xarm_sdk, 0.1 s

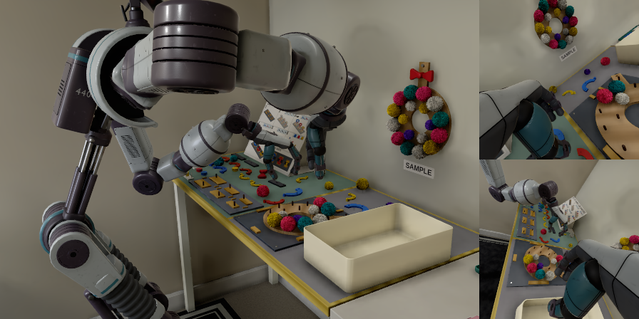R 440 -381 259, 0 1 -100, 50 86 0, 49, tips 21 23 153, 33 93 154, 9 93 154. L 585 14 108, 14 -11 -98, -95 25 -16, 51, tips 21 -22 153, 34 -94 154, 9 -94 155. Base. Camera -213 -1272 620, 42 86 -29, 89 -45 -5
right.set_servo_cartesian([440.2, -380.8, 259.3, 179.8, -0.3, 149.8])
right.set_gripper_position(353)
right.move_thumb(21.3, 23.3, 152.8)
right.move_index(33.2, 93.1, 154.2)
right.move_middle(8.8, 93.1, 154.4)
left.set_servo_cartesian([584.8, 14.3, 107.9, -170.7, -4.1, -105.6])
left.set_gripper_position(364)
left.move_thumb(21.0, -22.4, 153.4)
left.move_index(34.1, -93.9, 154.3)
left.move_middle(9.1, -93.6, 154.5)
base.move(0.0, 0.0, 0.0)

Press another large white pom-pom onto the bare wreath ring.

right.set_servo_cartesian([439.9, -380.6, 259.6, 179.9, -0.3, 149.8])
right.set_gripper_position(351)
right.move_thumb(21.8, 23.7, 152.8)
right.move_index(33.2, 92.4, 154.2)
right.move_middle(8.8, 92.3, 154.4)
left.set_servo_cartesian([597.6, 67.7, 109.2, -170.2, -2.6, -101.7])
left.set_gripper_position(367)
left.move_thumb(21.1, -22.4, 153.4)
left.move_index(34.1, -94.0, 154.3)
base.move(0.2, 0.1, 0.0)
